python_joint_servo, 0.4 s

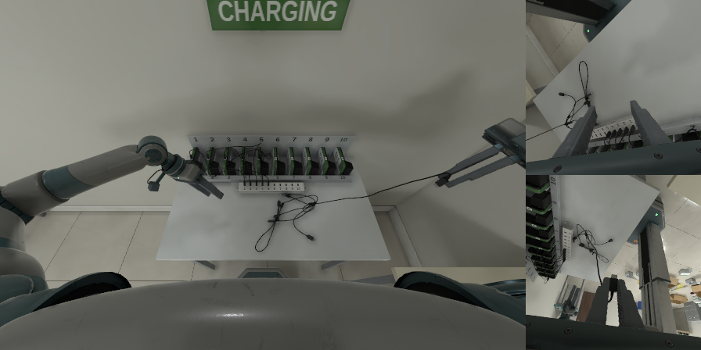R joints -11 79 21 98 127 -105 -89, 376 -493 409, -18 69 -70, -97 -26 0, 15. L joints 47 58 -66 122 84 -68 31, 444 188 199, -7 -47 -88, 39 80 -46, 64. Torso joints 912. Base. Head 0 56. Camera 125 -1 805, 56 0 -83, 0 -100 0
right.servo_j([-0.191, 1.381, 0.367, 1.717, 2.215, -1.835, -1.558])
right.gripper.move(0.015)
left.servo_j([0.821, 1.010, -1.157, 2.128, 1.458, -1.183, 0.548])
left.gripper.move(0.064)
torso.move(0.912)
base.move(0.000, 0.000, 0.000)
head.move(-0.002, 0.977)

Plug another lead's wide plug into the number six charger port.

right.servo_j([-0.192, 1.378, 0.371, 1.717, 2.215, -1.837, -1.557])
right.gripper.move(0.000)
left.servo_j([0.857, 0.702, -1.290, 2.193, 1.101, -1.275, 0.643])
left.gripper.move(0.069)
